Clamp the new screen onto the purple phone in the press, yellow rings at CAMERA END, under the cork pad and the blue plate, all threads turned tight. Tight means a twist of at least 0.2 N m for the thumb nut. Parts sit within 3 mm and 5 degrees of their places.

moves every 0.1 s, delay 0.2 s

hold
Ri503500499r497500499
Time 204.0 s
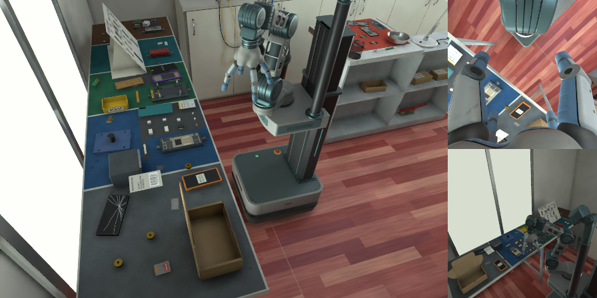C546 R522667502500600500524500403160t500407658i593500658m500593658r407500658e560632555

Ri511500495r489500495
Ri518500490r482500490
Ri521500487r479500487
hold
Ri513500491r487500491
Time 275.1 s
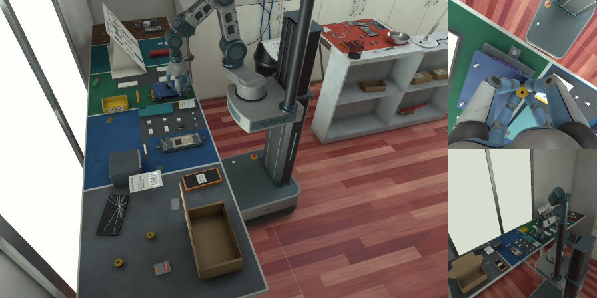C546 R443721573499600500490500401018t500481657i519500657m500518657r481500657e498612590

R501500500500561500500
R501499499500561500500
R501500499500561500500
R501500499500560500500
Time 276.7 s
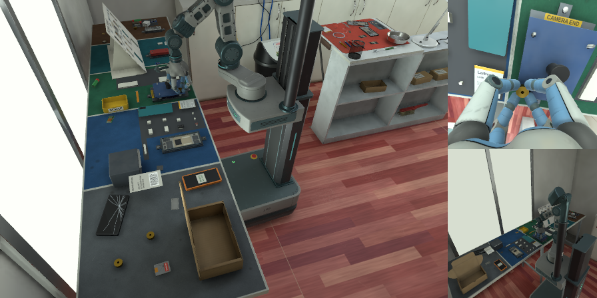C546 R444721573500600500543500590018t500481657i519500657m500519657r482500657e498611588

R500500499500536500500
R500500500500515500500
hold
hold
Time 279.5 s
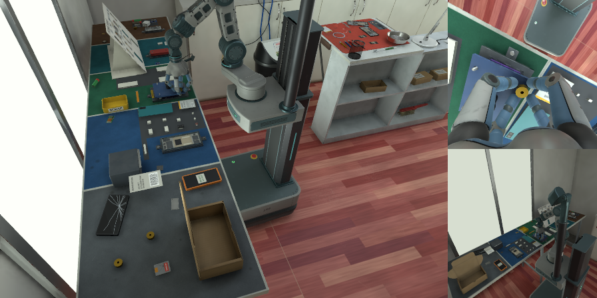C546 R444721573500600500506500400032t500475657i525500658m500525657r475500657e498612590

R500500500500438501500
R500499500500438501500
R500499500500437500500e502503503
R500500500500441500500
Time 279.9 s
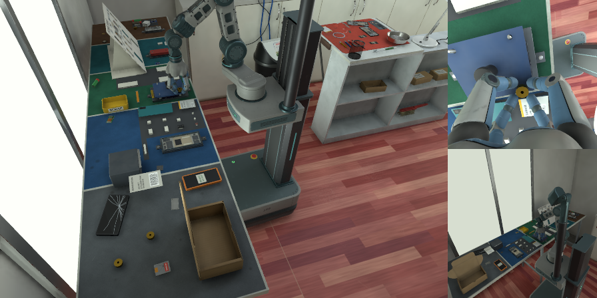C546 R444721573500600500581500442032t500475657i525500658m500525657r475500657e498612590

R501501500500463500500
R500500500500486500500
R499500499500497500500
hold
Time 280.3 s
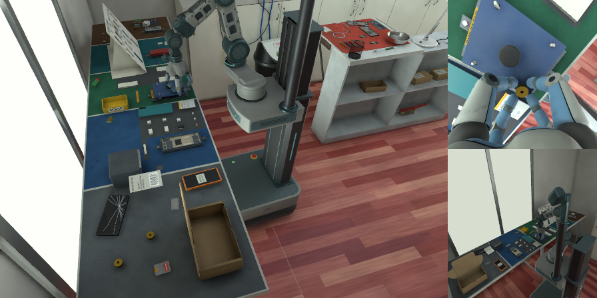C546 R444721573500600500600500505032t500475657i525500658m500525657r475500657e498613591

R500500500
R500500500500501500500t500505500i495500500m500495500r505500500
R500500500500502500500
R500500500500504500500t500505500i495500500
R500500500500505500500t500505500i499500500m500495500r505500500
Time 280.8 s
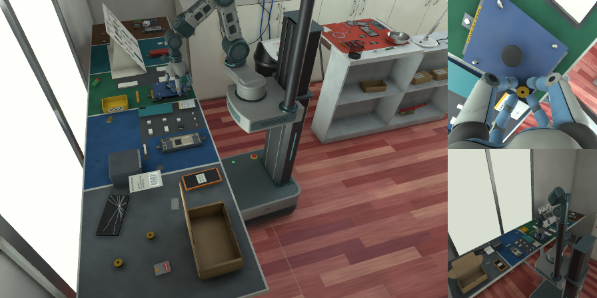C546 R443721573500600500600500506030t500475657i525500658m500525657r475500657e498613591

R500500500500508500500t500500499m500499500r505500500
R501500500500514500500t500504498i493500497m500494497r506500497
R501500500500527500500t500512494i480500491m500482491r516500491
R500500501500544500500t500517492i474500486m500477487r522500487
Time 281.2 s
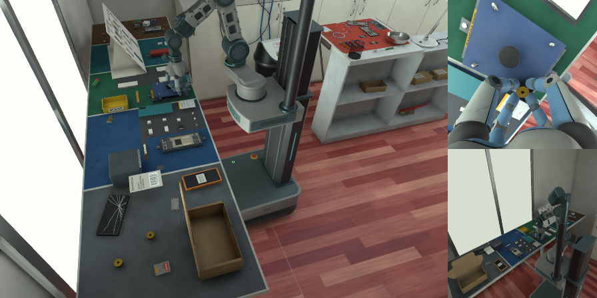C546 R443721573500600500600500498023t500479658i523500658m500521658r480500658e498613591

R500500500500555500500t500517491i474500486m500477487r523500487
R500499500500560500500t500518490i473500484m500475485r525500485
R501499500500561500500t500520489i470500481m500472483r528500482
R501499500500561500500t500521488i469500480m500470481r530500481
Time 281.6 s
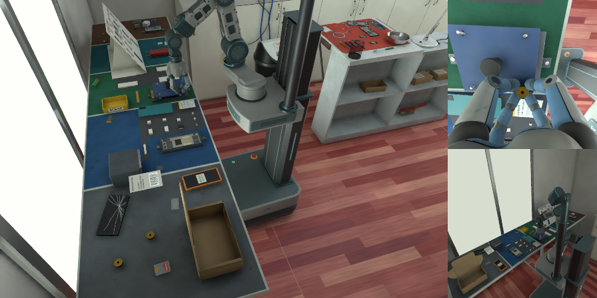C546 R443721573500600500584500445019t500480657i520500657m500519657r481500657e498612591

R501499500500560499500
R501499500500560499500
R501499500500561500500e501501502
R501499499500561500500
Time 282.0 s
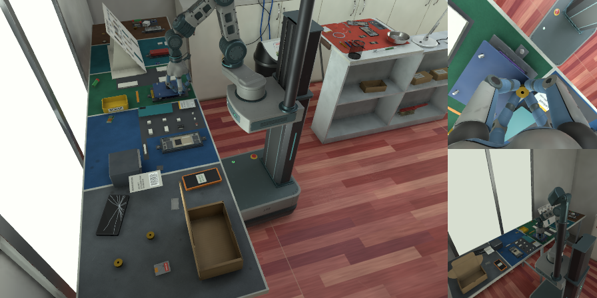C546 R443721573500600500512500401019t500481657i520500657m500519657r482500657e498612590

R501499499500561500500
R501499499500560500500
R501499499500560500500
R501499499499560500500
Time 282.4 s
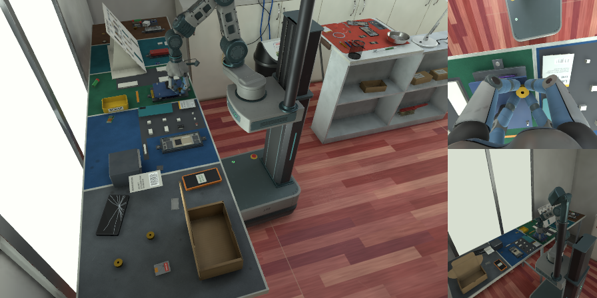C546 R443721574500600500431500427019t500481657i519500657m500519657r482500657e498612590

R500499499499561500500
R500499499500561500500
R500499499500561500500
R500499499500560500500e500500501
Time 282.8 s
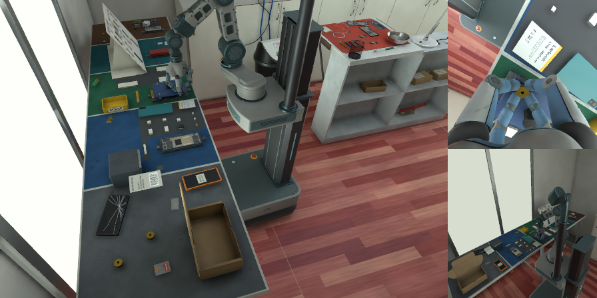C546 R443721574499600500400499505019t500481657i520500657m500519657r482500657e498611590

R500499499500560500500
R500499499500561500500
R500499499500561500500
R500499499500561500500
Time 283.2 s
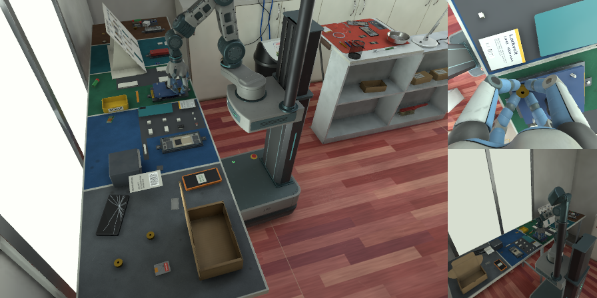C546 R444721574500600501439499580019t500481657i520500657m500519657r482500657e498611589

R500499499500560501500
R500499499500560501500
R500499500500561500500
R500499500500561500500e500500500
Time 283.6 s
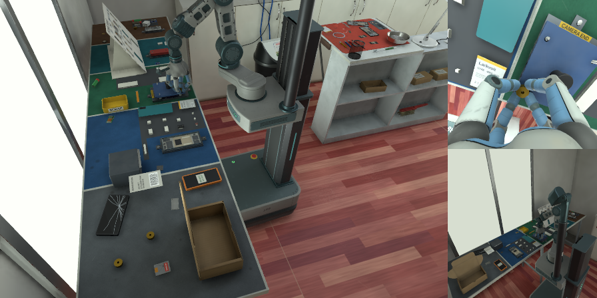C546 R444721573500600501522499598019t500481657i520500657m500519657r482500657e498611588

R500499500500548500500
R500499500500524500500
R500499500500507500500t500520489i469499480r530499480
hold
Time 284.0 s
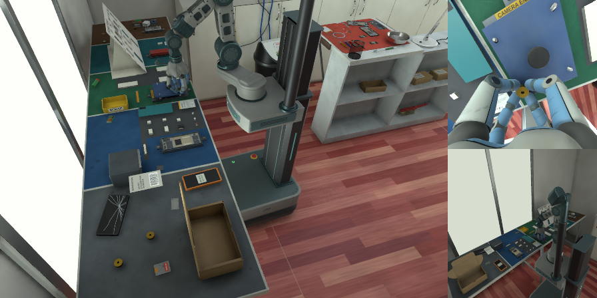C546 R444721573500600500586500551019t500481657i520500657m500519657r482500657e498611588

hold
hold
hold
hold
R500498500
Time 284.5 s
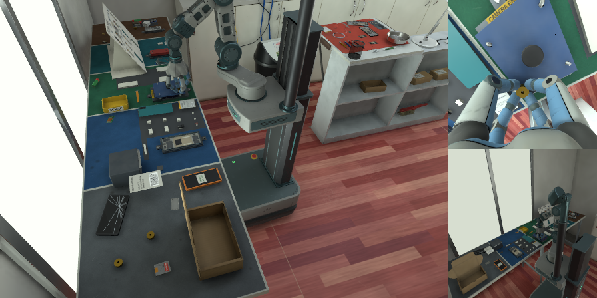C546 R444721573500600500589500546019t500481657i520500657m500519657r482500657e498611587

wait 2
R500498500500498500500t500510495i483499492m500484492r516499492
R500498500500493500500t500499500i499500500m500499500r499500500
R500498500500473500500t500498500i502500500m500502500r498500500
R500499500500452500500t500496500i504500500m500504500r496500500
R500499500500440500500m500503499
R500500500500438500500m500502499
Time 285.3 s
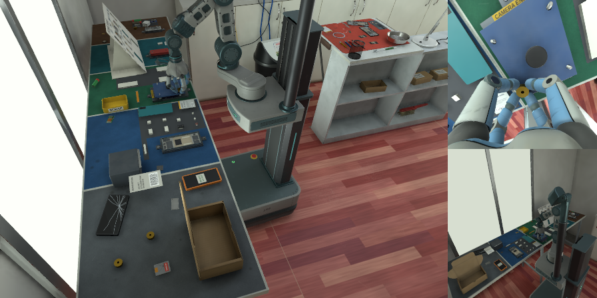C546 R444721573500600500580500560023t500479657i522500658m500521658r479500657e498611588

R501500500500437500500i502500500m500502500r498500500
R501500500500437500500t500499500r497500500
R500500500500437500500t500498500m500502500
R500500500500438500500m500502500
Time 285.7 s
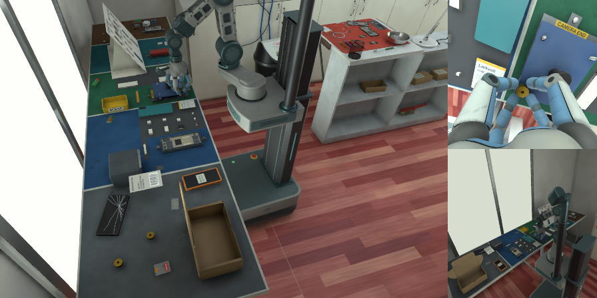C546 R444721573500600501505499600029t500476657i524500658m500524657r477500657e498611588

R500500500500438499500
R500500500500438499500
R500500501500438500500
R500500500500438500500
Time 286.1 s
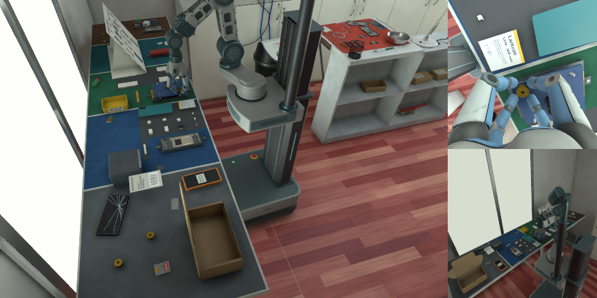C546 R444721573500600500425499566032t500474657i525500658m500526657r474500657e498611589

R500500500500437500500
R500500500500437500500
R500500500500438500500
R500500500500438500500
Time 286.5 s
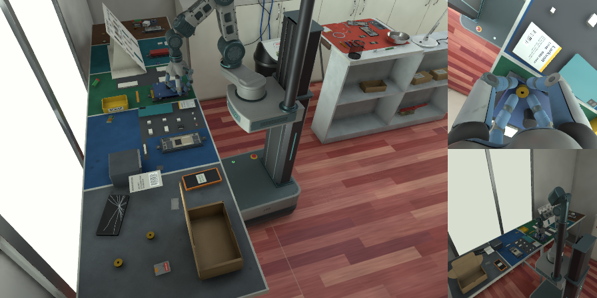C546 R444721573500600500401500483033t500474657i525500658m500526657r474500657e498611590

R500500500500438500500
R500500500500437500500e501503503
R500500500500437500500
R500500500500438500500
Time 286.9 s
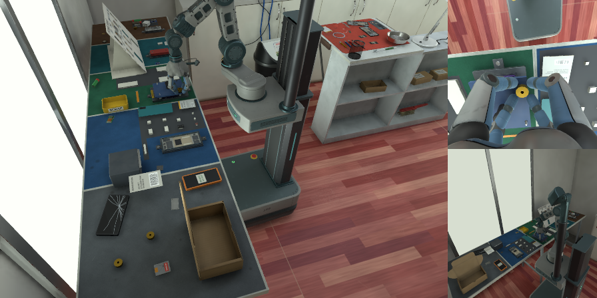C546 R444721573500600499451499413033t500474657i525500658m500526657r474500657e498611590

R500500499500438500500
R500500499500438500500
R500500500500438501500
R500500500500437501500
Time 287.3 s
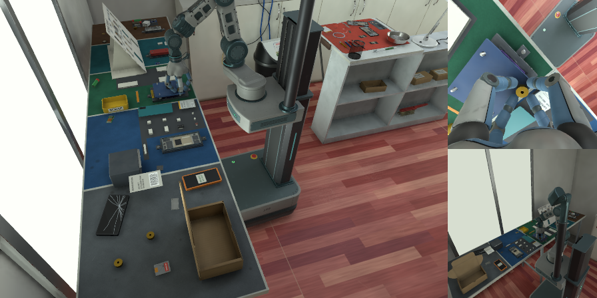C546 R444721573501600500538499408033t500474657i525500658m500526657r474500657e498612591

R500500500500437500500
R500499500500442500500
R500500500500463500500
R500500500500485500500
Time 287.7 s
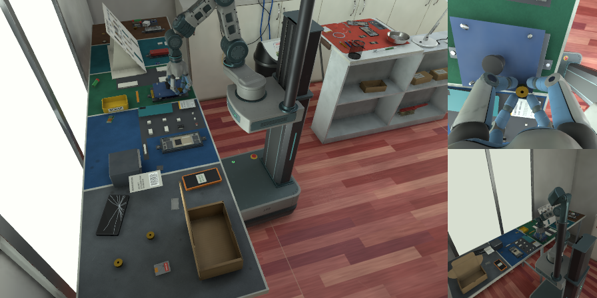C546 R444721573500600500596500473033t500474657i525500658m500526657r474500657e498612591

hold
hold
hold
hold
